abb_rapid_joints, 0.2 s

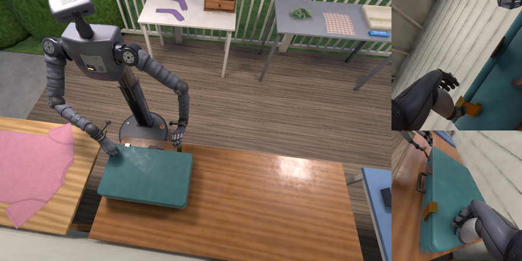R joints 41 13 -74 83 35 -45 10, 484 102 153, 5 7 -100, 54 84 9, 0, tips 11 41 120, 21 48 125, 3 48 124, -13 51 121, -28 53 109. L joints 25 61 -111 65 -82 -96 156, 390 501 150, 90 18 -40, -44 31 -85, 51, tips 15 -13 124, 21 -79 125, 4 -80 126, -13 -80 121, -27 -82 109. Torso joints 878. Base. Camera 908 694 1392, -46 -6 -88, -13 99 0
T_ROB_R: MoveAbsJ [40.6,13.0,-73.6,83.1,35.2,-44.5,10.5], vmax, fine, tool0;
T_ROB_R: g_MoveTo 0.0;
T_ROB_R: Set_thumb [11.4,41.5,119.9];
T_ROB_R: Set_index [20.9,48.3,125.0];
T_ROB_R: Set_middle [2.8,48.5,124.4];
T_ROB_R: Set_ring [-12.8,51.2,121.5];
T_ROB_R: Set_little [-27.6,52.9,109.4];
T_ROB_L: MoveAbsJ [24.5,60.8,-111.3,65.0,-82.2,-95.6,156.4], vmax, fine, tool0;
T_ROB_L: g_MoveTo 51.1;
T_ROB_L: Set_thumb [14.7,-13.3,124.0];
T_ROB_L: Set_index [20.8,-79.4,125.5];
T_ROB_L: Set_middle [4.2,-79.5,125.5];
T_ROB_L: Set_ring [-12.8,-79.6,121.2];
T_ROB_L: Set_little [-27.4,-81.5,109.4];
Set_torso [877.5];
Set_base [0.0,0.0,0.0];

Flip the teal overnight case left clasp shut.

T_ROB_R: MoveAbsJ [40.5,12.9,-73.8,82.2,35.6,-44.2,10.1], vmax, fine, tool0;
T_ROB_R: Set_thumb [10.1,40.8,120.1];
T_ROB_R: Set_index [20.7,47.2,125.0];
T_ROB_R: Set_middle [2.6,51.0,126.2];
T_ROB_R: Set_little [-27.5,53.5,109.4];
T_ROB_L: MoveAbsJ [26.2,62.4,-111.2,66.9,-83.1,-93.6,156.3], vmax, fine, tool0;
T_ROB_L: g_MoveTo 48.2;
T_ROB_L: Set_thumb [14.0,-15.8,123.9];
T_ROB_L: Set_index [20.9,-79.7,125.6];
T_ROB_L: Set_middle [4.2,-79.5,125.6];
T_ROB_L: Set_ring [-12.9,-79.3,121.1];
T_ROB_L: Set_little [-27.0,-80.8,109.4];
